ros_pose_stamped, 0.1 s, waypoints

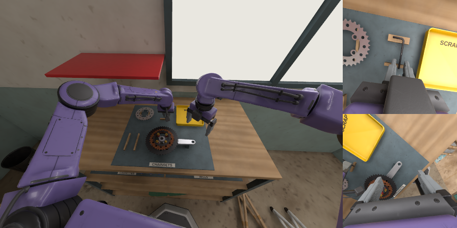R 473 -31 187, 0 0 -100, -53 -85 0, 94. L 639 163 50, 33 6 -94, 17 -99 -1, 22. Base. Head 13 46. Camera 130 17 599, 68 15 -72, 22 -98 0
right_pose: {position: {x: 0.4726, y: -0.0312, z: 0.1870}, orientation: {x: -0.961, y: 0.277, z: -0.001, w: 0.000}}
right_gripper: {position: 0.0940}
left_pose: {position: {x: 0.6392, y: 0.1629, z: 0.0505}, orientation: {x: -0.982, y: -0.083, z: -0.169, w: 0.018}}
left_gripper: {position: 0.0217}
base: {forward: 0.0000, left: 0.0000, turn_left: 0.000}
head: {pan: 0.220, tilt: 0.800}

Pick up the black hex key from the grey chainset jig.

right_pose: {position: {x: 0.4729, y: -0.0303, z: 0.1877}, orientation: {x: -0.961, y: 0.278, z: 0.002, w: -0.001}}
left_pose: {position: {x: 0.6439, y: 0.1621, z: 0.0433}, orientation: {x: -0.982, y: -0.082, z: -0.171, w: 0.015}}
base: {forward: -0.0006, left: 0.0000, turn_left: 0.000}
head: {pan: 0.205, tilt: 0.804}
